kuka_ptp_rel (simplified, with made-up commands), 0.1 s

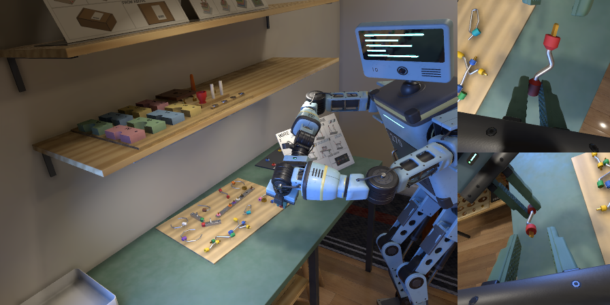R joints 117 19 -105 90 -114 28 47, 600 76 207, 45 64 -62, 72 -67 -17, 36. L joints 98 22 -64 52 95 -85 -98, 650 146 164, -3 -50 -86, -84 48 -25, 15. Torso joints 436. Base. Camera 828 1302 916, 0 -92 -40, -99 5 -12

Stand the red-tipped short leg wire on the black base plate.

R: PTP_REL {A1 -0.87, A2 -1.31, A3 0.03, A4 -1.66, A5 -0.33, A6 -0.30, A7 -0.14}
L: GRIP(0.1)
